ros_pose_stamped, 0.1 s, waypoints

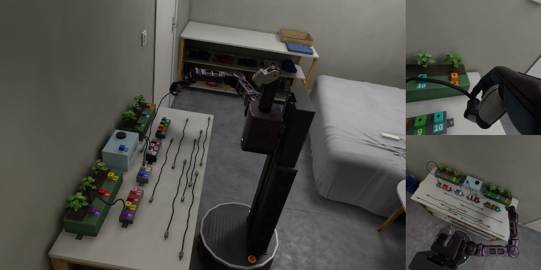R 558 -371 185, 26 37 -89, 82 -58 0, 0, tips 14 28 90, 16 42 92, 6 38 52, -8 36 47, -18 35 42. Base. Camera 290 1304 1075, 2 -82 -57, -99 -11 12
pose: {position: {x: 0.5581, y: -0.3708, z: 0.1853}, orientation: {x: -0.864, y: -0.447, z: -0.206, w: 0.107}}
gripper: {position: 0.0000}
thumb: {thumb_x: 0.0138, thumb_y: 0.0278, thumb_z: 0.0902}
index: {index_x: 0.0160, index_y: 0.0423, index_z: 0.0916}
middle: {middle_x: 0.0058, middle_y: 0.0380, middle_z: 0.0522}
ring: {ring_x: -0.0081, ring_y: 0.0359, ring_z: 0.0466}
little: {little_x: -0.0182, little_y: 0.0348, little_z: 0.0424}
base: {forward: 0.0000, left: 0.0000, turn_left: 0.000}

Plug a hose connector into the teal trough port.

pose: {position: {x: 0.5959, y: -0.3539, z: 0.1817}, orientation: {x: -0.839, y: -0.415, z: -0.315, w: 0.156}}
thumb: {thumb_x: 0.0158, thumb_y: 0.0378, thumb_z: 0.0857}
index: {index_x: 0.0180, index_y: 0.0323, index_z: 0.0851}
middle: {middle_x: 0.0058, middle_y: 0.0375, middle_z: 0.0525}
ring: {ring_x: -0.0082, ring_y: 0.0351, ring_z: 0.0470}
little: {little_x: -0.0179, little_y: 0.0348, little_z: 0.0424}
base: {forward: -0.0001, left: 0.0006, turn_left: 0.000}
